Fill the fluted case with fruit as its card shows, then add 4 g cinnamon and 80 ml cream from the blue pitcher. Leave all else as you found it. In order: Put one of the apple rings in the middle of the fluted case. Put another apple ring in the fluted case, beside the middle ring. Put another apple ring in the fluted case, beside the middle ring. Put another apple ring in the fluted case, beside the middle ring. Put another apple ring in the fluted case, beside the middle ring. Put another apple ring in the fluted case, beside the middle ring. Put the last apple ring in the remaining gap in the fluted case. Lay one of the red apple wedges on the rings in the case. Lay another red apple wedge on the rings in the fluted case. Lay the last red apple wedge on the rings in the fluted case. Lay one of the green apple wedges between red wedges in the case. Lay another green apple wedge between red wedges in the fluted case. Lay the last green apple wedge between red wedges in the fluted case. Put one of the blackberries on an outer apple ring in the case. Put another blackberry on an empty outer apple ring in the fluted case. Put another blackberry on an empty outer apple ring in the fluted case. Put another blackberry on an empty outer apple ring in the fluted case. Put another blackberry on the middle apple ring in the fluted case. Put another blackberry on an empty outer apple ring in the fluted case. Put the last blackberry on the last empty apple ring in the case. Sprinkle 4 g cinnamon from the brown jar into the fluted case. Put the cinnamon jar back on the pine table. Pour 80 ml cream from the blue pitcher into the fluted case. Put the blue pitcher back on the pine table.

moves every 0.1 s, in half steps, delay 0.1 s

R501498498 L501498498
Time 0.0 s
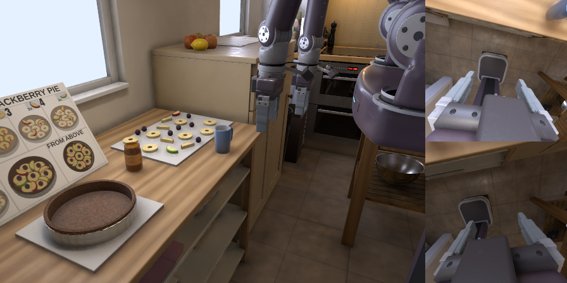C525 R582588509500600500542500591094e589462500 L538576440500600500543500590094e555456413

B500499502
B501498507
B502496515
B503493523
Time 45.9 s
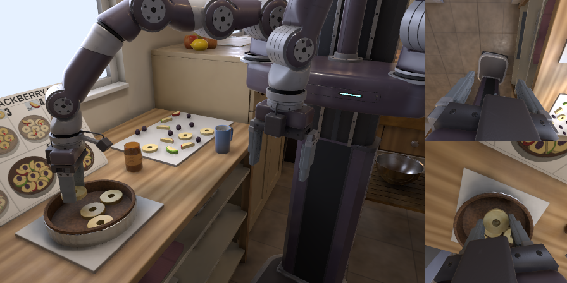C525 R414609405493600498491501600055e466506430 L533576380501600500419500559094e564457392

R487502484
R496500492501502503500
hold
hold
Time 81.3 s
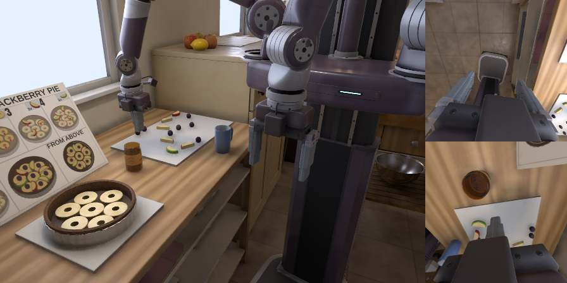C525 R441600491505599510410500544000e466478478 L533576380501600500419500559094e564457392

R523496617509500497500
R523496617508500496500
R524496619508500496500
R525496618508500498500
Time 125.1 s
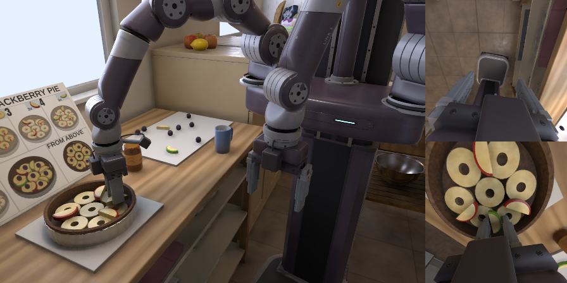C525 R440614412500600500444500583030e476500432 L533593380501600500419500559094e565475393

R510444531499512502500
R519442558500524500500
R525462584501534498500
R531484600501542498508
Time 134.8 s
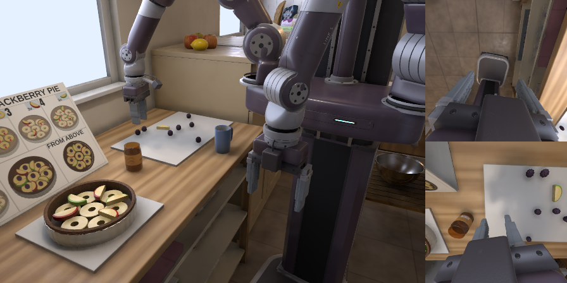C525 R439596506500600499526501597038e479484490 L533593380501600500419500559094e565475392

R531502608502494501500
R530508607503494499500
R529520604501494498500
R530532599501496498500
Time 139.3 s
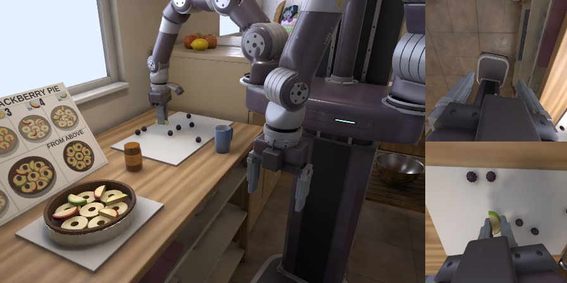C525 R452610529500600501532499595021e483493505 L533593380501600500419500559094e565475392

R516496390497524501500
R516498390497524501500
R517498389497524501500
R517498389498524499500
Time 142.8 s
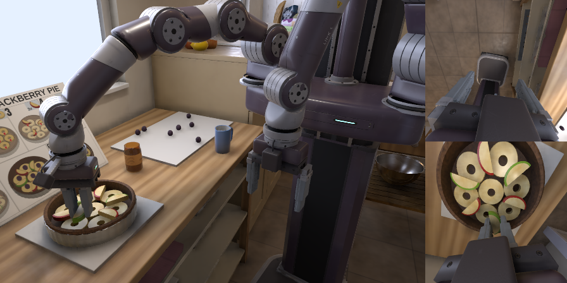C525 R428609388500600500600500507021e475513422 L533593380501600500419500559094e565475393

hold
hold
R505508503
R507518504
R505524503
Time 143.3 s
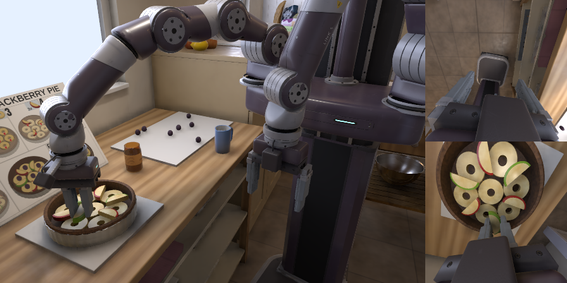C525 R429610388500600500600500507021e475514422 L533593380501600500419500559094e565475393

R503522502
R502516501
R503508499499500502514
R503502499499500502509
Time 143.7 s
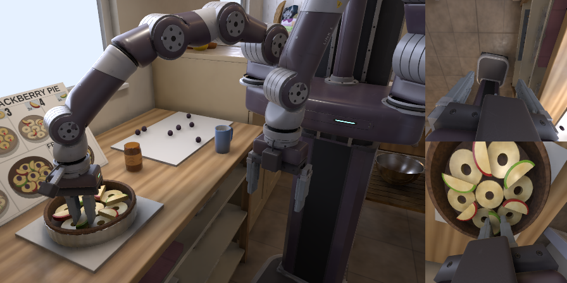C525 R429615389500600500600500507021e474517422 L533593380501600500419500559094e565474393

hold
R503498502
R503496502
R503478502
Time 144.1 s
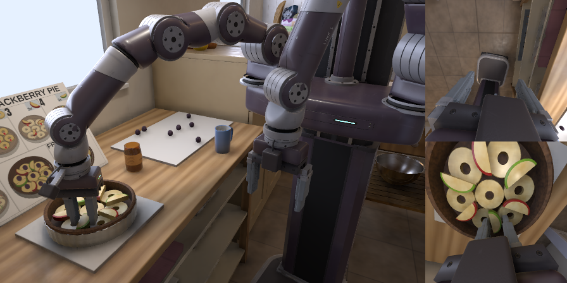C525 R429615389500600500600500507030e474516422 L533593380501600500419500559094e565475393

R506458506
R514444526
R527442549501498498500
R538460573503498499500
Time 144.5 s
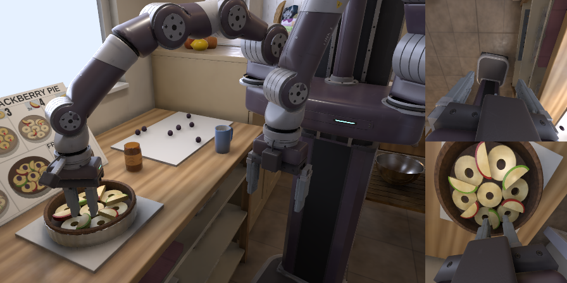C525 R430607392500600500600501507030e476504425 L533593380501600500419500559094e565475393

R544482589503496499507
R548494597
R549498600504496498500
R548498597504496498500
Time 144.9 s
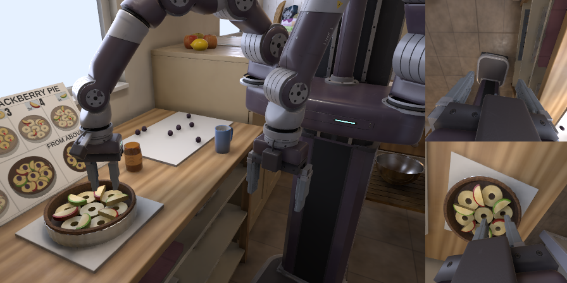C525 R439603411499600501600501510037e479491435 L533593380501600500419500559094e565475393

R548498597503496499500
R549498600503496499500
R549500600503496499500
R550500598503496499500
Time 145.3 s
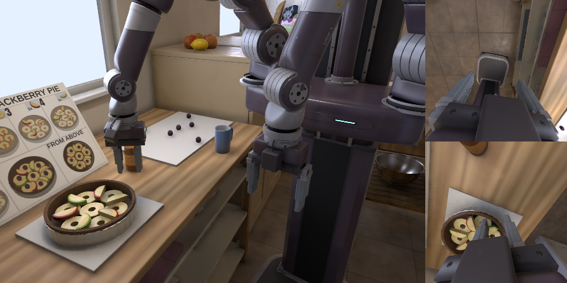C525 R449603432499600502599501513037e481484446 L533593380501600500419500559094e565475393

R550498598503496499500
R549498600506496499500
R549498600506496499500
R549500600503496499500
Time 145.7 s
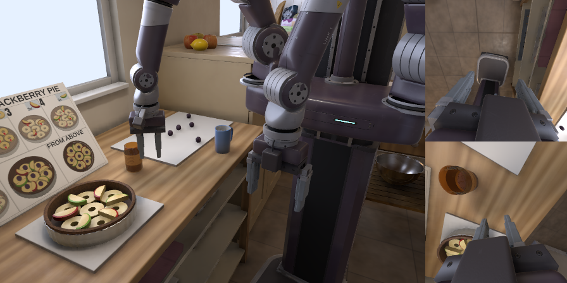C525 R458603450499600503599500516037e483481454 L533593380501600500419500559094e565475393

R549498600503496499500
R546498601504496501500e514492565 Le502500501
R547498602504496501500
R547498602504496501500
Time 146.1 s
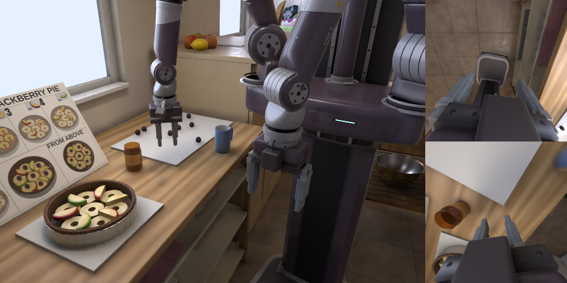C525 R469603473499600504598501519037e487478472 L533593380500600500419500559094e565475393

R549496600506496499500
R549498600506496499500
R547502599506496499500
R545514598
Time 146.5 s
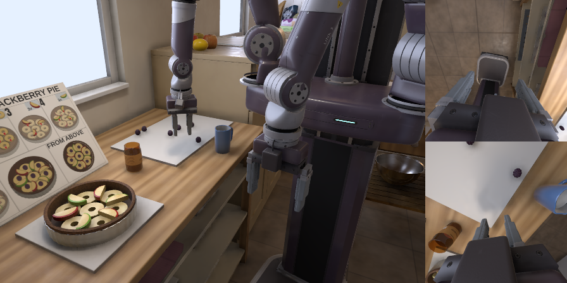C525 R478604494498600506597501522037e495478487 L533593380501600500419500559094e565475393

R541526590506496499500
R533534573
R526536554504496501500
R519528537
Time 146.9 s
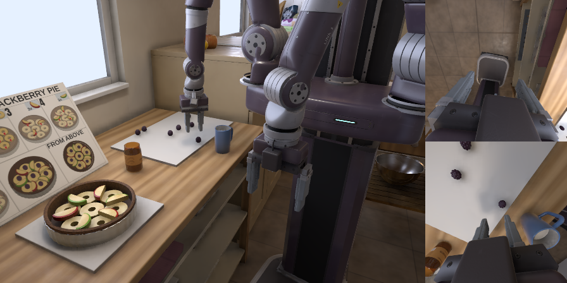C525 R486610510498600507597500525037e500485498 L533593381501600500419500559094e565475393

R512518525503498499500
R506510513503498499500
R503504507
hold
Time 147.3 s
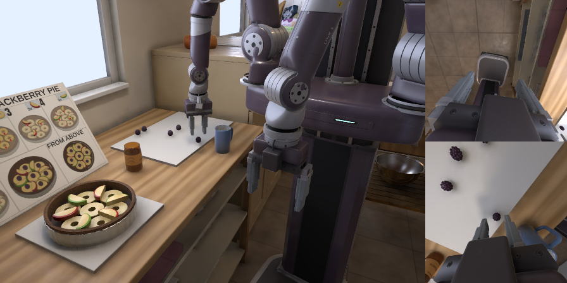C525 R488614515498600508596500527037e501489500 L533593381501600500419500559094e565475393

hold
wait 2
R501498498
R499500497
hold
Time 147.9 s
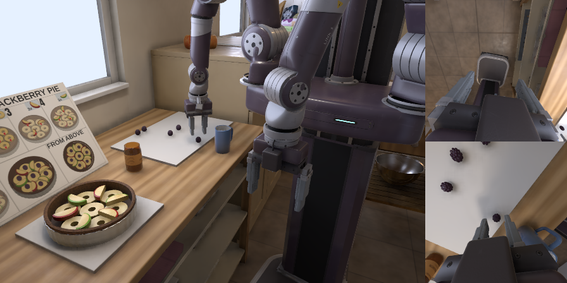C525 R488614515498600508596500527037e501489499 L533593381501600500419500559094e565475393

hold
hold
R504510498
R505522496
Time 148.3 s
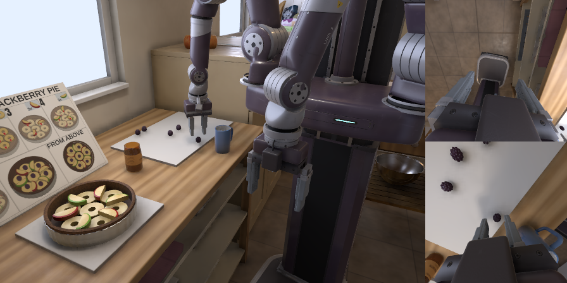C525 R488615515498600508596500527037e501490499 L533593381501600500419500559094e565475393

R503526495
R502524497
R501516498
R502510501
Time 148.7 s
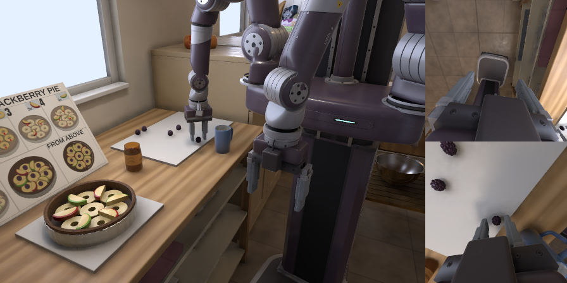C525 R488621514498600508596500527037e501495499 L533593381501600500419500559094e565475393

hold
hold
hold
R501498498500500500481
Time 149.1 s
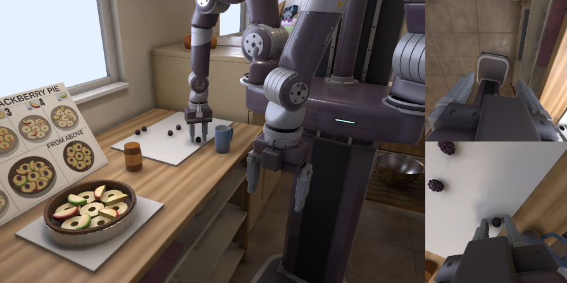C525 R488621514498600508596500527037e502496499 L533593381501600500419500559094e565475393

hold
hold
hold
R503496499
R502478497500500500495
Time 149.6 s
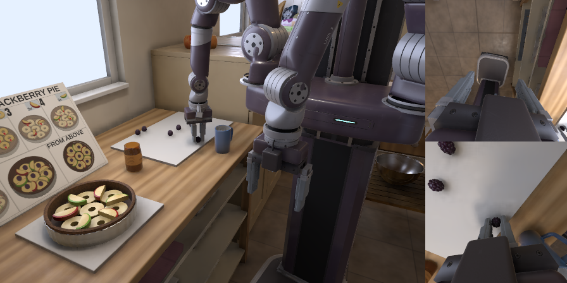C525 R488621514498600508596500527021e502496499 L533593381501600500419500559094e565475393

R498458489
R487442469500494500500
R474436449500486500500
R462450427500478500500
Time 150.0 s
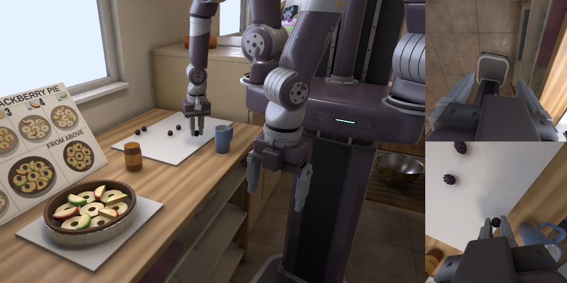C525 R485610509497600509595500531021e501485493 L533593381501600500419500559094e565475393

R454470407498474499500
R450488399497472501500
R448496398497472501500
R451500397497472501500
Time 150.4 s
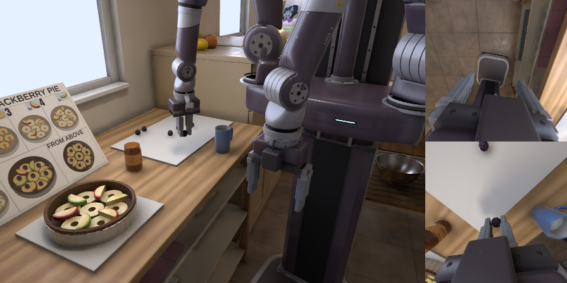C525 R475606489496600509587499549021e495481479 L533593380501600500419500559094e565475393

R451500397496472502500
R448500398496470502500
R448500398497470501500
R445500398497472501500
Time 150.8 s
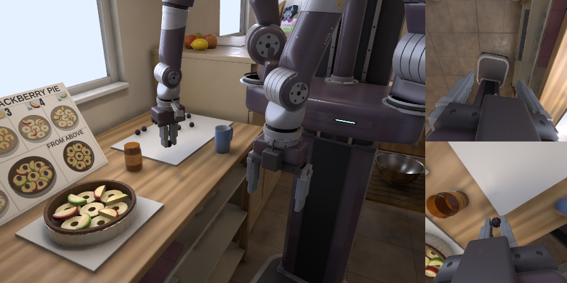C525 R463606468494600508575499566021e487482464 L533593380501600500419500559094e565475393

R442500403497472501500
R439500404497472501500
R437500407497472501500
R435498411497472501500
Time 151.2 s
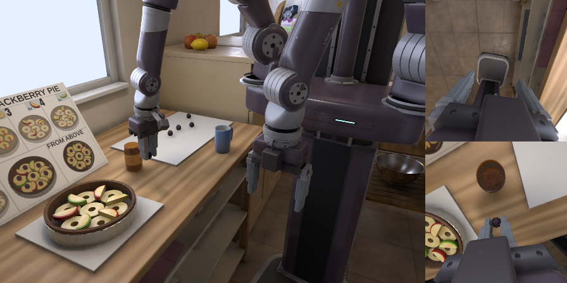C525 R452606450493600506562499578021e481483454 L533593380501600500419500559094e565475393

R434498412497472501500
R431498413499472502500
R430498414499472502500
R428496413499472502500
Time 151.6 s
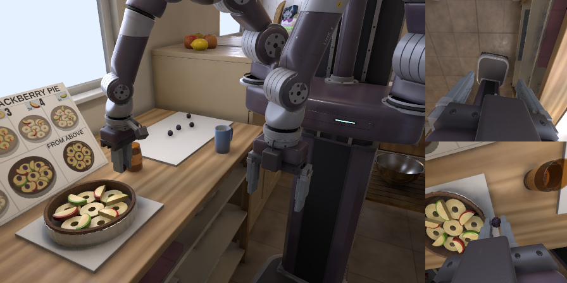C525 R437606432493600505545499589021e476488444 L533593380501600500419500559094e565475393

R430496414499470502500
R431498416499470502500
R435500421499472502500
R446502430499472502500
